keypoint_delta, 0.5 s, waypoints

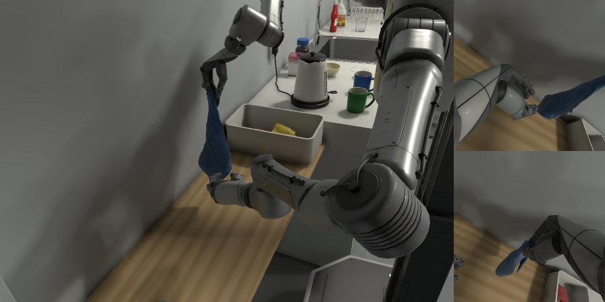R -59 433 992, 0 98 -18, -92 7 38, 0, tips 18 47 133, 18 63 136, 6 57 134, -11 55 131. L -39 608 810, -2 34 94, 98 -16 7, 22, tips 15 -31 134, 25 -70 135, 7 -70 135, -11 -70 131. Camera 818, -3 54 84, 100 6 0

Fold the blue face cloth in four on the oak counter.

R505499500515501511513501498t503529485i503477491m500493497r500500500 L477499492529501493538500505t500501500i500500500m501500500r500500500
